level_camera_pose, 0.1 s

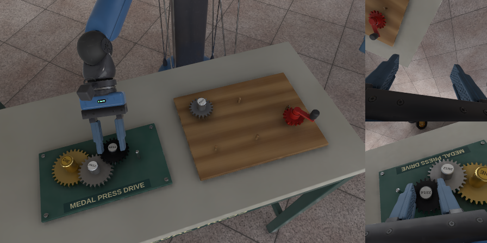R -171 577 293, 11 65 -75, -99 -1 -16, 40. L 431 421 472, 4 99 -14, 83 5 56, 94. Camera 637, -1 85 53, 100 1 0
R457644323511565425401499484040 L608605368504599486583505556094

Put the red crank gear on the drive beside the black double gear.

R457643324
